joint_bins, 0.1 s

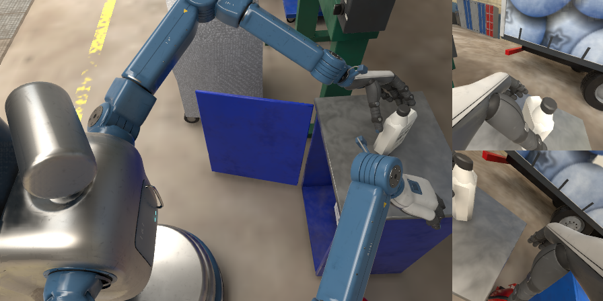R joints 75 13 -57 88 39 -99 55, 841 33 822, 0 0 -100, 100 0 0, 136, tips 21 -15 175, 30 148 177, 6 149 178, -18 150 173, -40 147 146. L joints -54 127 42 97 50 -26 132, 925 349 850, 47 -58 -66, -78 -62 -1, 135, tips 21 14 176, 30 -142 178, 6 -143 178, -18 -144 173, -39 -139 150. Torso joints 84. Camera 437 -358 1711, -5 57 -82, 100 -2 -7

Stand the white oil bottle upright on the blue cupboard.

128 128 128 128 128 128 128 255 128 128 128 128 128 128 128 128 128 128 128 128 128 128 128 138 124 122 131 139 129 117 255 128 128 128 128 126 128 128 128 128 128 128 128 128 128 128 128
